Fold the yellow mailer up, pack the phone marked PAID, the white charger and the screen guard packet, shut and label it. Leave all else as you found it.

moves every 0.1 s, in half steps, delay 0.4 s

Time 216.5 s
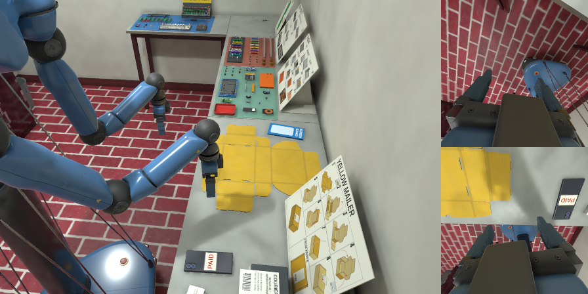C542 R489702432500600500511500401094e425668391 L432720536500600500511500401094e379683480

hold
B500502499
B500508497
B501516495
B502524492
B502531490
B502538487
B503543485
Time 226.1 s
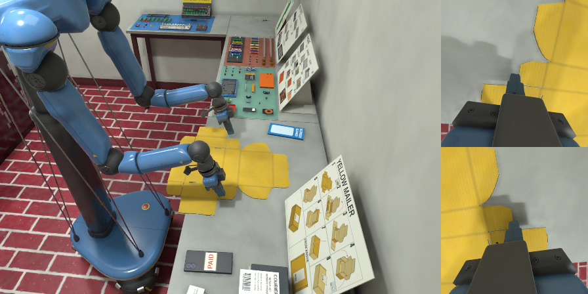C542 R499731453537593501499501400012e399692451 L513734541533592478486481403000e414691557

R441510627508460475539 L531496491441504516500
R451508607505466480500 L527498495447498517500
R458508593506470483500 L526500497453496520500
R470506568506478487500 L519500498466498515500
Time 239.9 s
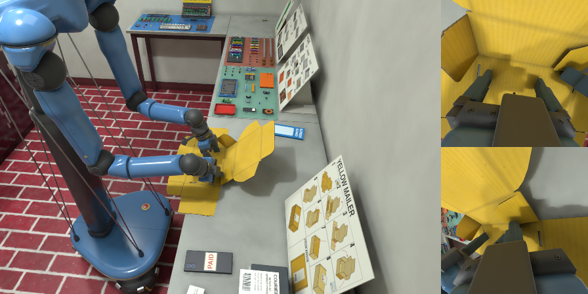C542 R499737476545574549490559420000e393693450 L494739501535593495487500401094e406692547

R491426422470502503500
R482432440472514493500
R457450475485524481500
R437472501493526481500
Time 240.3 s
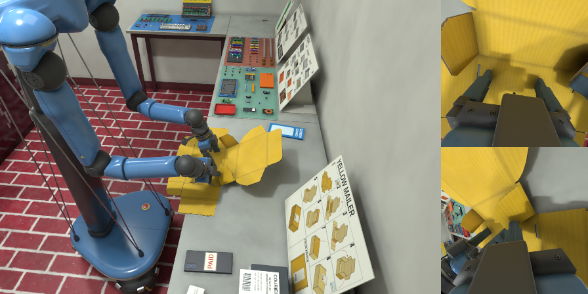C542 R494729470544575550490559420000e390694449 L494739501535593495487500401094e406692547

R430492515497522488500
R426512524497518492500
R423524532498512495500
R423530536499506497500
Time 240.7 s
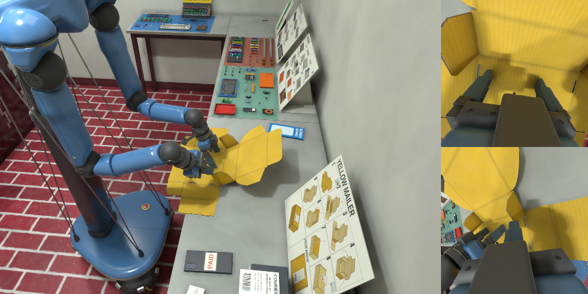C542 R485718463557575532483549414000e375695451 L494739501535593495487500401094e406692547

R423534536498502499500
R425538537
R426542538498496499500
R429546537497490501500
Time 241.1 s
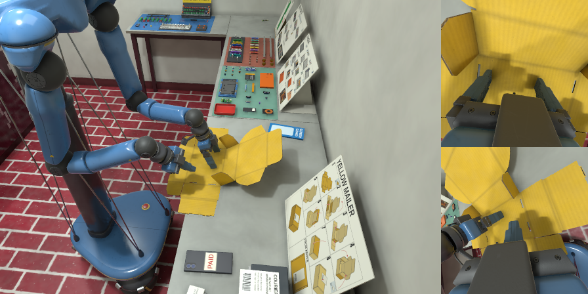C542 R468721469564573524477548416000e352692449 L494739501535593495487500401094e406692547

R433552537497486501500
R447560537498486499500
R462566533498488499500
R487568527499492497500
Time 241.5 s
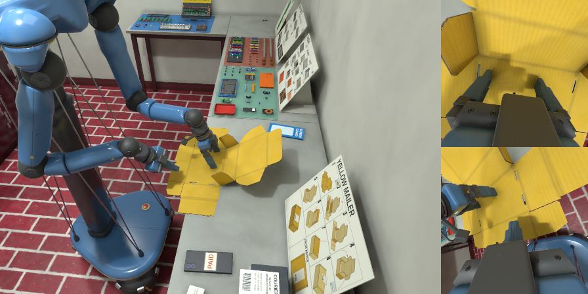C542 R450730477563573525480547414000e337685439 L494739501535593495487500401094e406692547

R505570522499496497500
R511548514499500497500
R508522506
hold
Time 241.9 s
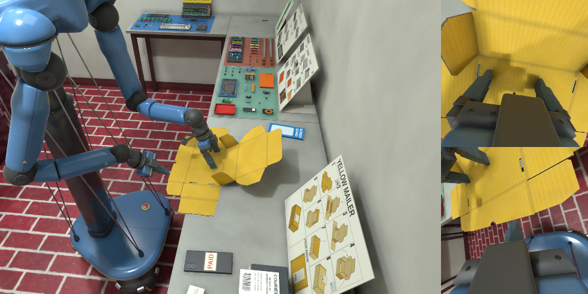C542 R441744484562573529488545412000e338683429 L494739501535593495487500401094e406692547

R503502499
hold
hold
hold
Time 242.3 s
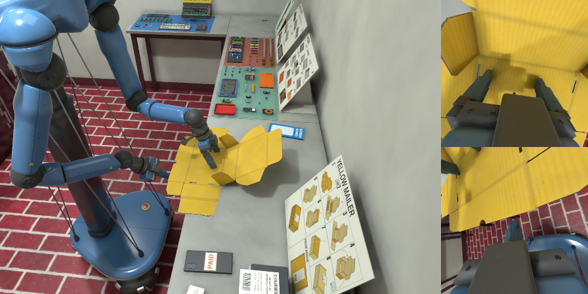C542 R443750486564572529488545412000e341685429 L494739501535593495487500401094e406692547

hold
hold
R503500499
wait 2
R516500499
R527498500499498502500
R518484500498498504500
R507466499496498505500
R508452497490496511500
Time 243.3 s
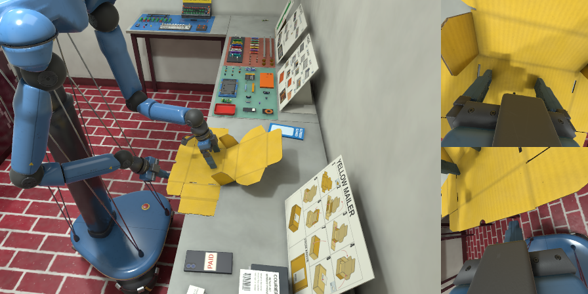C542 R443750486563572529489545412000e341685430 L494739501535593495487500401094e406692547

R516444494486492520500
R534440494484492523500
R550440493484492523500
R563448493489496514500
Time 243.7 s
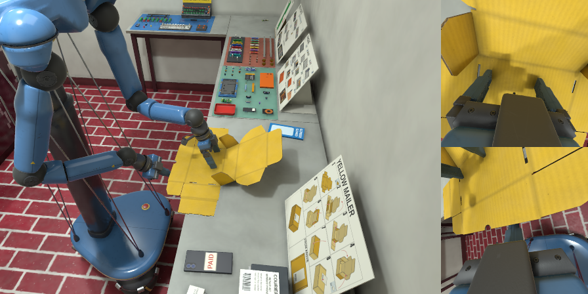C542 R445745486561575528489542410000e342686432 L494739501535593495487500401094e406692547

R571462494496498505500
R573480500
R573494506
R564510504
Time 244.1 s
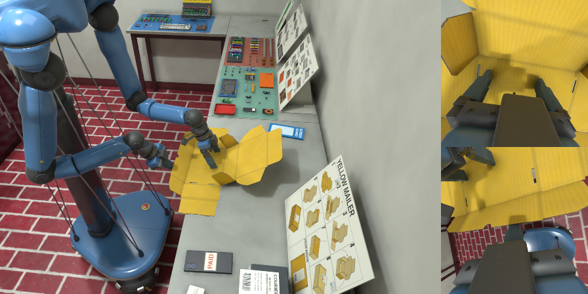C542 R451732484546586521488530405000e354692441 L494739501536593495487500401094e406692547

R554522499
R542528496
R532528498
R530520497
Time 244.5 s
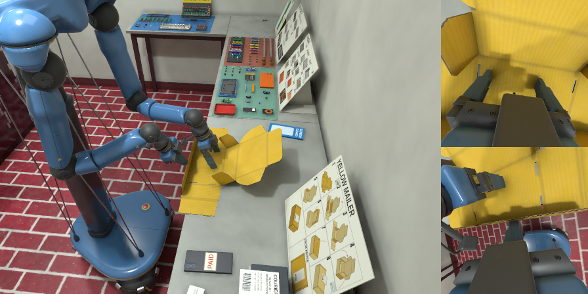C542 R465729485545587521489529405000e366694447 L494739501536593495487500401094e406692547

R529510494
R507498499
R473486505
R441480503
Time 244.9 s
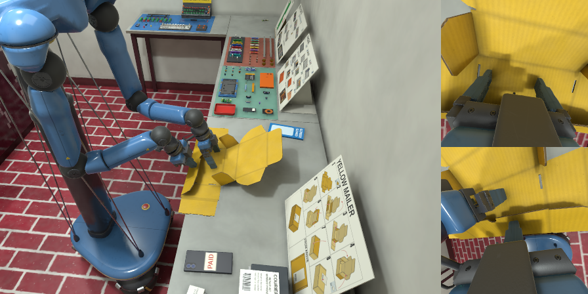C542 R472733484545587521488529405000e371695449 L494739501536593495487500401094e406692547

R425484499
R420506499
R425526495498500504500
R441528470496498513500
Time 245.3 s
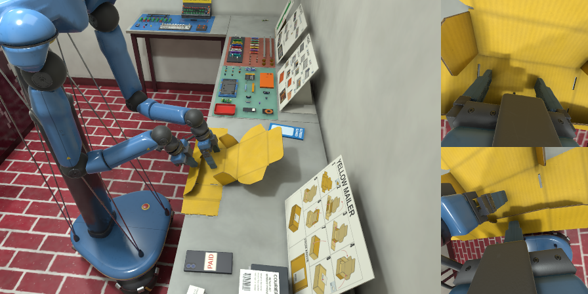C542 R469730485546587521488529405000e366694447 L494739501535593495487500401094e406692547

R462518442493496523500
R481514429491494529500
R495516427488494530500
R507518426487494532500
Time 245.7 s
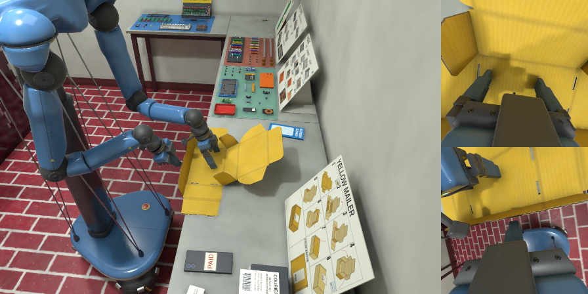C542 R451732483544588520488527405000e352691441 L494739501535593495487500401094e406692547

R519516429488494530500
R526506446493496519500
R533494465
R538486476
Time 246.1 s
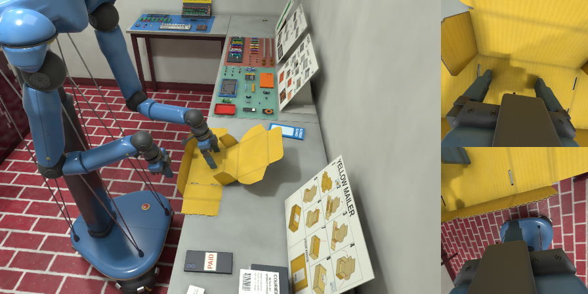C542 R447735468525596514487518402000e357693449 L494739501535593495487500401094e406692547

R544484483
R556484494
R568484506
R568490528
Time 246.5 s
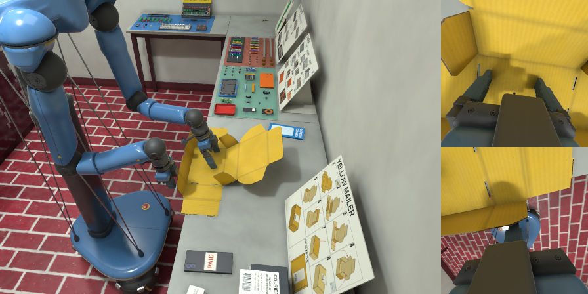C542 R453735458514598511488513402000e368695451 L494739501535593495487500401094e406692547

R562498547
R544506557
R527510560
R507512559
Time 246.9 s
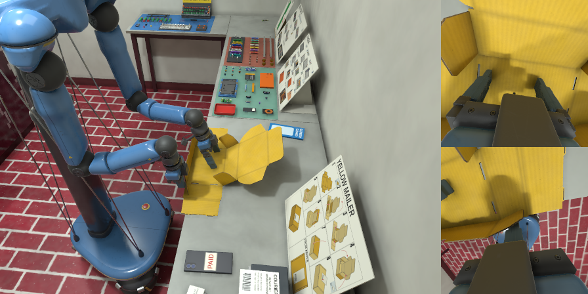C542 R465732458513599511488512401000e382695451 L494739501535593495487500401094e406692547

R496512554
R482516547
R475516539
R476516526
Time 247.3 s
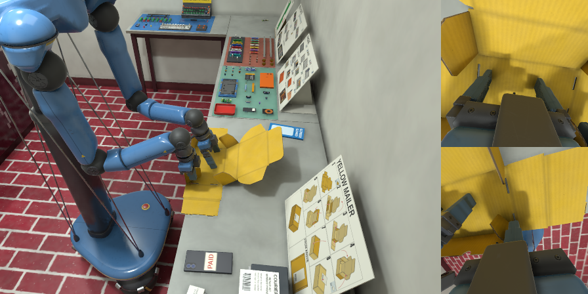C542 R472733470514599510488512401000e388694453 L494739501535593495487500401094e406692547

R481516517
R486514511
R497506501
R523488475
